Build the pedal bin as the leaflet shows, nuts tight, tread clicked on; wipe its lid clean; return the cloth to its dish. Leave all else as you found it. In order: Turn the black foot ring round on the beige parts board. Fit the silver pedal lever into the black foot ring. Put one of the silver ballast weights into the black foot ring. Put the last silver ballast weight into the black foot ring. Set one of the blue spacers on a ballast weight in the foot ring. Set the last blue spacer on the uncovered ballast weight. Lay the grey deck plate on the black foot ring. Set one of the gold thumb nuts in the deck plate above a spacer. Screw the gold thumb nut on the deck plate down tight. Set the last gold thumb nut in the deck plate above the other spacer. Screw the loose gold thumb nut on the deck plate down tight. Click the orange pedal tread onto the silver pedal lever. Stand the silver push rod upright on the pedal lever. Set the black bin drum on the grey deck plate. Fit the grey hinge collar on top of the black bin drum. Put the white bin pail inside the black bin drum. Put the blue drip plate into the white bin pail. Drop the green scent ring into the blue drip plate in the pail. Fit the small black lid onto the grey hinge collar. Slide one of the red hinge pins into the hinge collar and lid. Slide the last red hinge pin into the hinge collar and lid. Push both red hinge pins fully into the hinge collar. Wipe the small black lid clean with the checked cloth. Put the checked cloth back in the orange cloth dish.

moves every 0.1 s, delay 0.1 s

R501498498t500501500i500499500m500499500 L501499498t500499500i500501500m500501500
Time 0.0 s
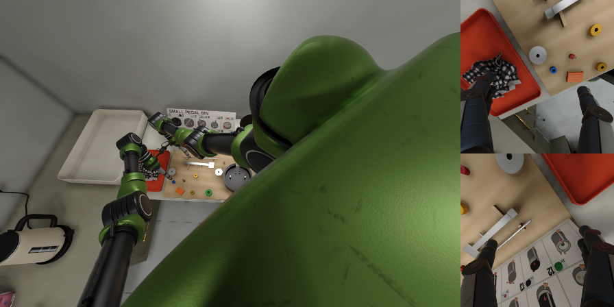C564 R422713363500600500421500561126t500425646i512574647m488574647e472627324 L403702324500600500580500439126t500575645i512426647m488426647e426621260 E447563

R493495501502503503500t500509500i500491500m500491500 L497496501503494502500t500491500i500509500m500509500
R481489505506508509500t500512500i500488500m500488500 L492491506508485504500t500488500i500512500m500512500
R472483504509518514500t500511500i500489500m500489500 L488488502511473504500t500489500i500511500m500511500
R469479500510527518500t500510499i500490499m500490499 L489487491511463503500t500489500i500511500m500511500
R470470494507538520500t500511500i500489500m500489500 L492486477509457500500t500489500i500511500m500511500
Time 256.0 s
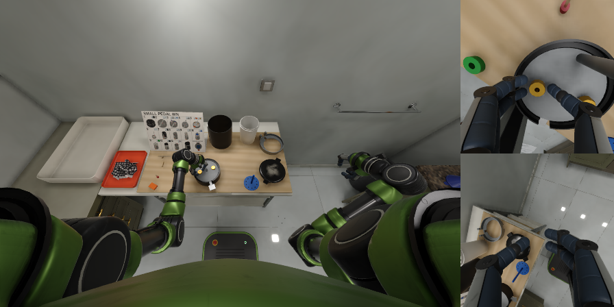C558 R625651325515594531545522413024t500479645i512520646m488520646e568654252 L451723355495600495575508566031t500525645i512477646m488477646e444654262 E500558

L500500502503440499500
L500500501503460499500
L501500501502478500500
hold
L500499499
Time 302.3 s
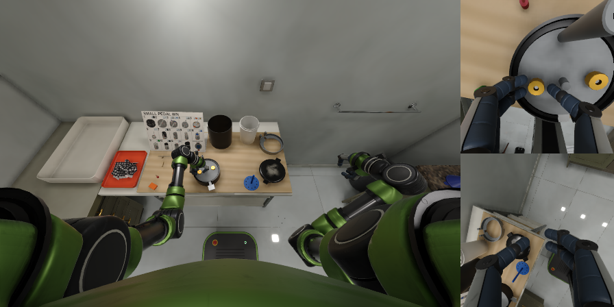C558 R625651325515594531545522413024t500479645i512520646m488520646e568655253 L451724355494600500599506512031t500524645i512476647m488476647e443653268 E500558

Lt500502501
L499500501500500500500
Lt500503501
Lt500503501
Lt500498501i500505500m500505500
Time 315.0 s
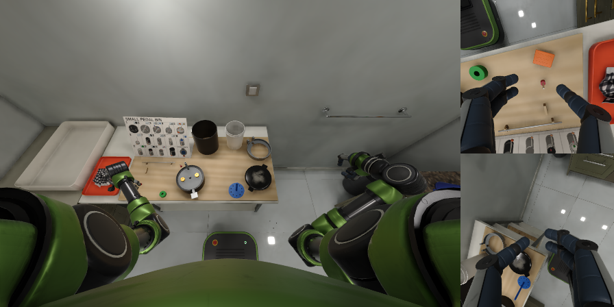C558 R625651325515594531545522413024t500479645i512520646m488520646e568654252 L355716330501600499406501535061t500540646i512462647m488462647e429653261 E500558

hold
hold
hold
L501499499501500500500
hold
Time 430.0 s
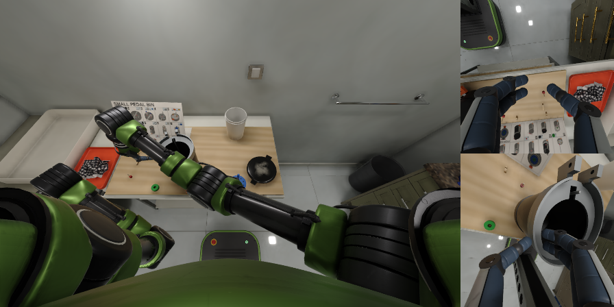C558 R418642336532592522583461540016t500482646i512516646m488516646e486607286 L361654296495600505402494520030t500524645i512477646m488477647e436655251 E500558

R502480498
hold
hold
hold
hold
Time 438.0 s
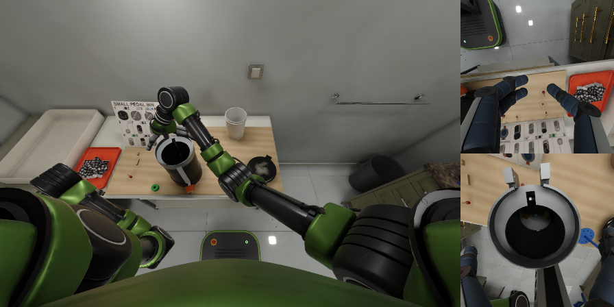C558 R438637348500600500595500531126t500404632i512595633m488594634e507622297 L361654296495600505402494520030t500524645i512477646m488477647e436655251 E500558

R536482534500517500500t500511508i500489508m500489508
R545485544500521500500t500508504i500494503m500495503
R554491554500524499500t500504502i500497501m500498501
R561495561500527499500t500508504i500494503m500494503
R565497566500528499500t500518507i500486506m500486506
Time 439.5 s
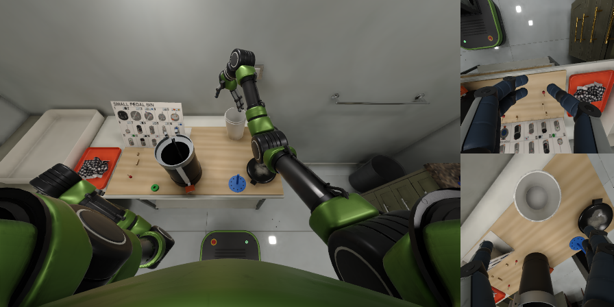C558 R500634412501600498577498436126t500419642i512579644m488579644e534607323 L360654296495600505402494520030t500524645i512477646m488477647e435655250 E500558

R522542520501518500500
R514536512501514500500
R509528507501510500500
R505518503
R503509501
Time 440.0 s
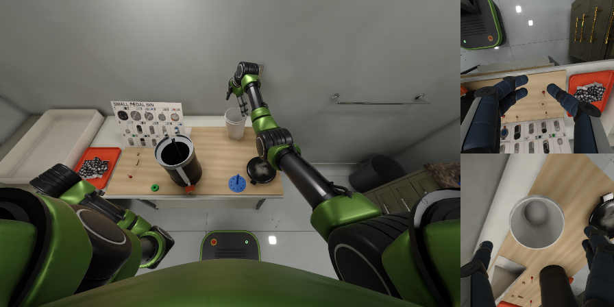C558 R508649421501600498559498419126t500419642i512579643m488579644e538606324 L360654295495600505402494520030t500524645i512477646m488477647e435655250 E500558

hold
hold
hold
R501505498
R501511497
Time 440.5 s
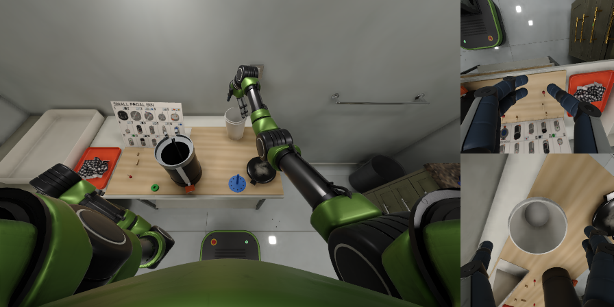C558 R509651422501600499557499418126t500419642i512579643m488579644e538607324 L360654296495600505402494520030t500524645i512477646m488477647e435655250 E500558

R502518496
R502521497
R502522497
R501521498
R501519498
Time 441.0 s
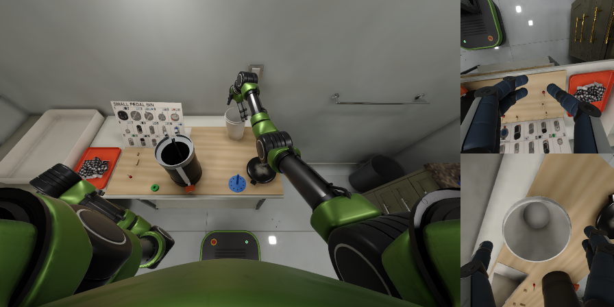C558 R509659421501600499557498418126t500419642i512579643m488579644e538609323 L360654296495600505402494520030t500524645i512477646m488477647e435655250 E500558

R501516498
hold
R501505498
hold
hold
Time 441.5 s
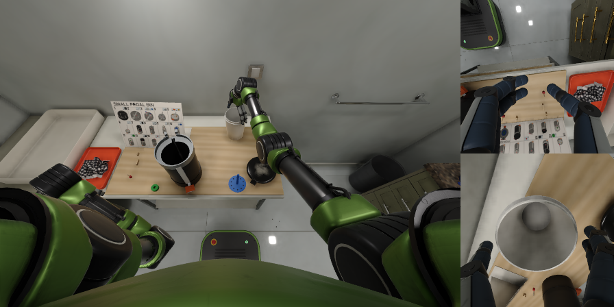C558 R509664421501600499557498418126t500419642i512579643m488579644e538610322 L360654296495600505402494520030t500524645i512477646m488477647e435655250 E500558

hold
Rt500503502i500496502m500494503
Rt500504503i500496503
Rt500504503i500496503m500494503
Rt500506502i500495502m500495501
Rt500508501i500493501m500495500
Ri500494500m500495499
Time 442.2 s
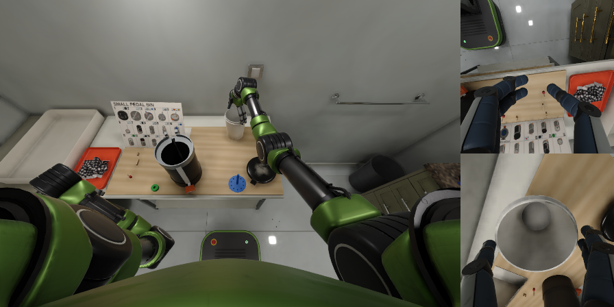C558 R509664421501600499557499418126t500424645i512575646m488573647e538610322 L360654296495600505402494520030t500524645i512477646m488477647e435655250 E500558

Rt500499500i500496500m500496500
Rt500498500m500501500
Rt500507502i500497501m500496502
Rt500514504i500493503m500491503
Rt500518504i500489503m500487503
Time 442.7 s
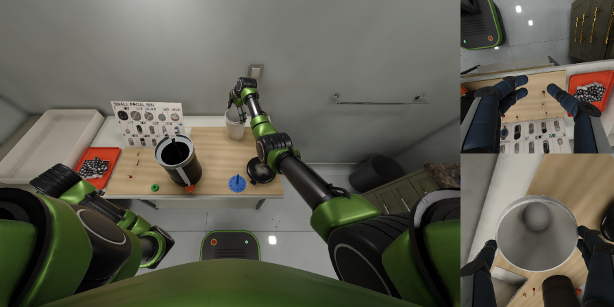C558 R509664421501600499557499418126t500427645i512569647m488570646e538610322 L360654296495600505402494520030t500524645i512477646m488477647e435655250 E500558

Rt500515503i500488503m500487503
Ri500487503
Rt500513503
Rm500487503
Ri500488503
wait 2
R501495499
R501490499
R501484499
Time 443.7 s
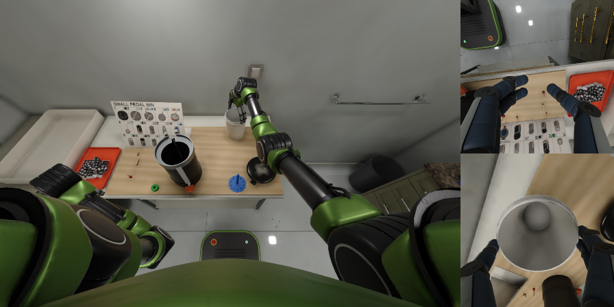C558 R509664421501600499557498418122t500430646i512569647m488569647e538610322 L360654296495600505402494520030t500524645i512477646m488477647e435655250 E500558

R501480498
R501480498
R501483498
R501488498
hold
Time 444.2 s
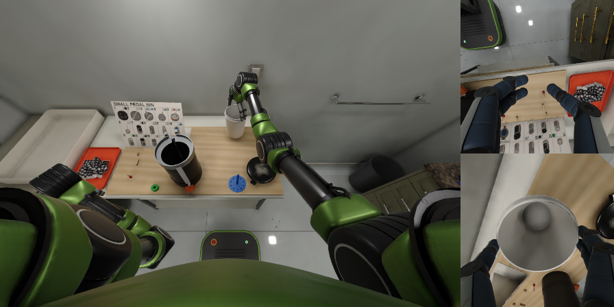C558 R509657421501600499557499418122t500430646i512569647m488569647e538609322 L360654295495600505402494520030t500524645i512477646m488477647e435655250 E500558

hold
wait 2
R502496499 L501497499
R502489499e500488502 L501490499e499491501
R501480499e500479502 L501481499e499482501
R501470499e499471502 L501471499e498474502
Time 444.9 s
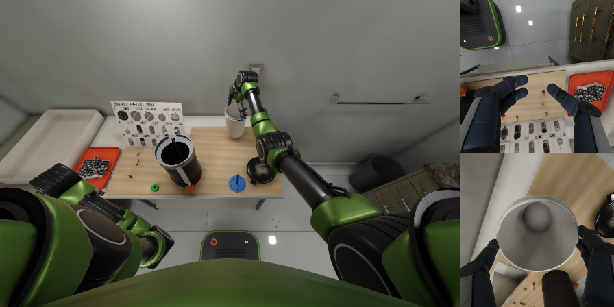C558 R509656421501600499557498418122t500430646i512569647m488569647e538609323 L360654295495600505402494520030t500524645i512477646m488477647e435655250 E500558

R501466498e499468502 L501467498e497471503
R501465498e499468502 L501466498e497471503
R501469498e499469502 L501470498e499471501
R501478498e500472501 L501478499e503474499
hold
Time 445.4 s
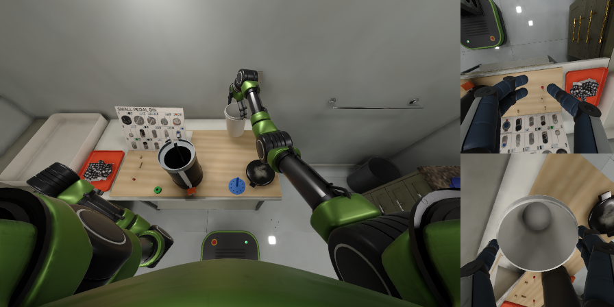C558 R509655421501600499557499418122t500430646i512569647m488569647e538609323 L360653295495600505402494520030t500524645i512477646m488477647e434655251 E500558

hold
hold
hold
hold
R501491498500499500500
R500483497500498500500
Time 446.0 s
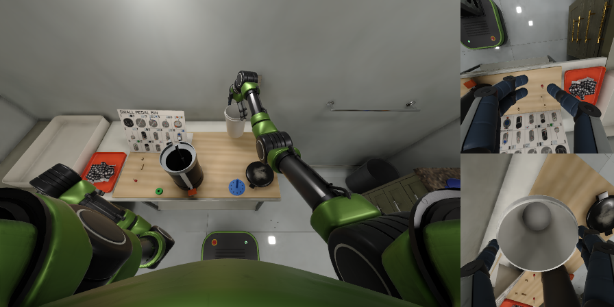C558 R509657421501600499557499418122t500430646i512569647m488569647e538609322 L360655295495600505402494520030t500524645i512477646m488477647e435655250 E500558

R499470496500495500500
R497458495500493500500
R496445493500490500500
R495433492500488500500
R494422491500486500500
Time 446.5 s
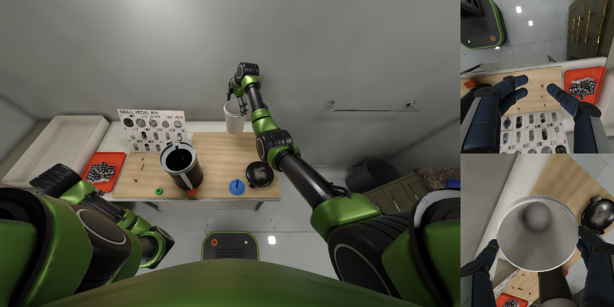C558 R508646420501600499563498422122t500430646i512569647m488569647e537607324 L360654295495600505402494520030t500524645i512477646m488477647e435655250 E500558

R493416489500485500500
R490416487500485500500
R487423483500485500500
R481435476500485500500
R474448469499485500500
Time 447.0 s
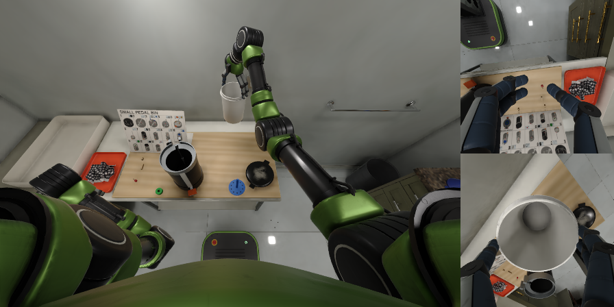C558 R504615416502600499577499436122t500430646i512569647m488569647e535596328 L360654295495600505402494520030t500524645i512477646m488477647e435655250 E500558

R465464459499485500500
R456477450499485500500
R449488442500484500500
R443494436500484500500
R440497432500483500500
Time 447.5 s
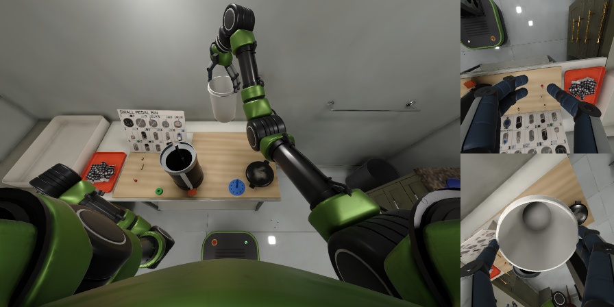C558 R490601401502600500588498453122t500430646i512569647m488569647e527596326 L360654295495600505402494520030t500524645i512477646m488477647e435655250 E500558

R439499431499483500500
R439499430499483500500
R438499431499484500500
R438499431499484500500
R439500432499484500500
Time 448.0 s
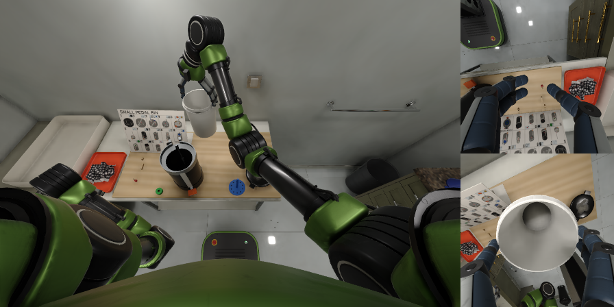C558 R466601375502600500596498474122t500430646i512569647m488569647e514604316 L360654296495600505402494520030t500524645i512477646m488477647e435655250 E500558

R444502436499484501500
R450506442500486501500
R459512452500488500500
R468516462500490500500
R478516473499492500500
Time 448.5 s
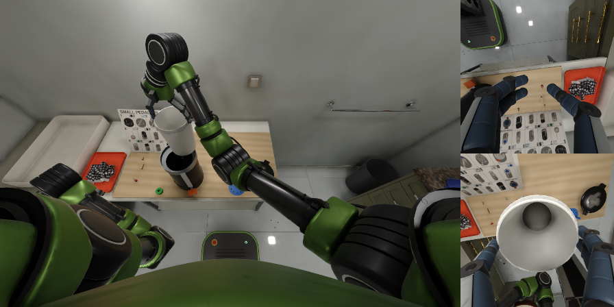C558 R444603352502600500600498494122t500430646i512569647m488569647e502608305 L361654296495600505402494520030t500524645i512477646m488477647e436655251 E500558

R485515481499494501500
R492510489
hold
hold
hold
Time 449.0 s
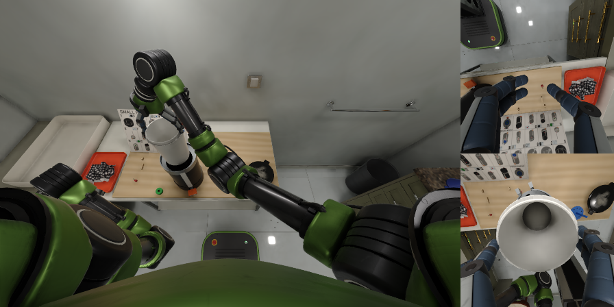C558 R437608344502600500600498502122t500430646i512569647m488569647e499611300 L361654296495600505402494520030t500524645i512477646m488477647e436655251 E500558

hold
R500505497
R499513496501499500500
R499524496501496500500
R500533497500493500500
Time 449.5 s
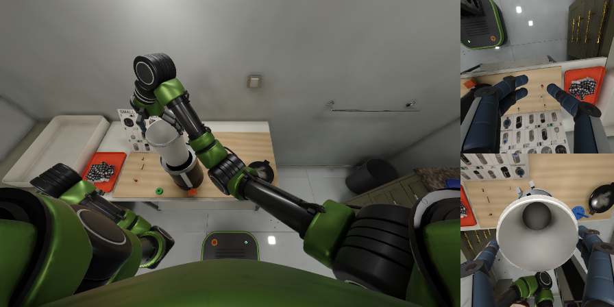C558 R437611344502600500600498502122t500430646i512569647m488569647e500612299 L361654296495600505402494520030t500524645i512477646m488477647e436655251 E500558

R501539498500490500500
R502543498500489500500
R502544498500489500500
R502545498500489500500
R502545498500488500500
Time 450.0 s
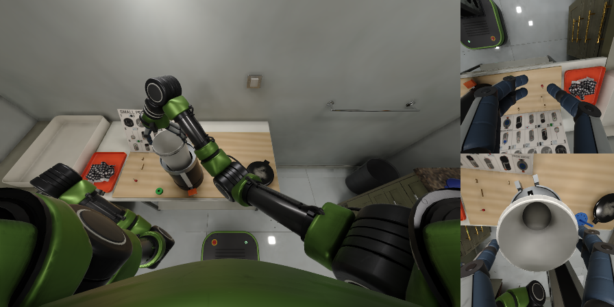C558 R437627343502600500599498515122t500430646i512569647m488569647e503619296 L361654296495600505402494520030t500524645i512477646m488477647e436655251 E500558

R501544499500488501500
R501545499500488501500
R501544499500489501500
R502544499500490500500
R502541499500492500500
